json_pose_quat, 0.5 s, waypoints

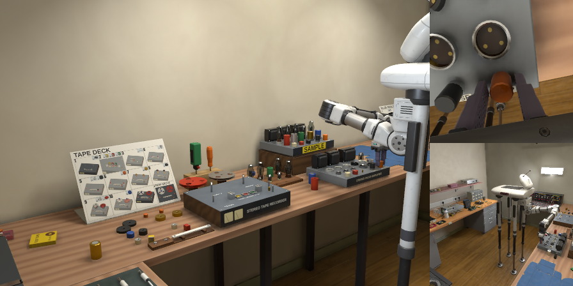R 547 -335 75, 0 0 -100, -1 -100 0, 35. Base. Camera -560 1444 610, 81 -55 -21, -57 -82 -3
{"arm": {"position": [0.547, -0.335, 0.075], "rotation": [0.001, -1.000, 0.003, -0.001], "gripper": 0.035}, "base": [0.000, 0.000, 0.000]}

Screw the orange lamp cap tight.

{"arm": {"position": [0.547, -0.336, 0.075], "rotation": [0.002, -0.979, -0.202, -0.001]}}
